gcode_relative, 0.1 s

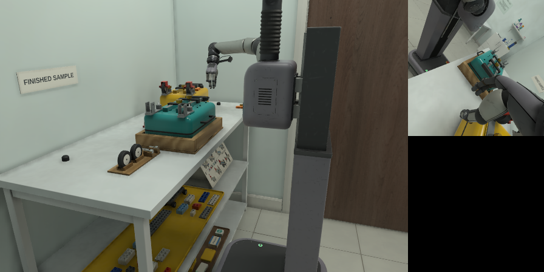R 387 -437 926, -1 0 -100, -9 100 0, 43, tips 12 12 105, 20 67 105, 5 67 105, -9 34 55. Base. Camera -96 1015 1153, 33 -89 -31, -94 -34 -1

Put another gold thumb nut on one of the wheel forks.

G91 G1 X-2.7 Y-7.9 Z-3.0 A0.1 B0.0 C-4.3 S42.6
